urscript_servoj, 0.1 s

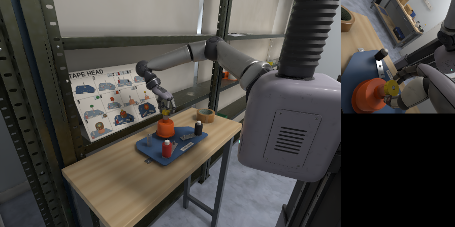R joints 119 44 45 82 -47 -104 -151, 433 -247 1044, -1 1 -100, -100 7 1, 35, tips 12 15 105, 20 63 106, 5 63 105, -8 34 55. Torso joints 845. Base. Camera 148 439 1370, 33 -85 -41, -93 -37 2
servoj([2.0811, 0.7662, 0.7802, 1.4371, -0.8157, -1.8072, -2.6438])
rq_move(143)
set_thumb([0.012, 0.015, 0.105])
set_index([0.020, 0.063, 0.106])
set_middle([0.005, 0.063, 0.105])
set_ring([-0.008, 0.034, 0.055])
set_torso([0.845])
set_base([0.000, 0.000, 0.0000])

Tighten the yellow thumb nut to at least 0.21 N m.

servoj([2.0828, 0.7677, 0.7799, 1.4402, -0.8173, -1.8064, -2.6451])
rq_move(149)
set_thumb([0.012, 0.017, 0.105])
set_index([0.020, 0.060, 0.106])
set_middle([0.005, 0.061, 0.105])
set_ring([-0.008, 0.034, 0.056])
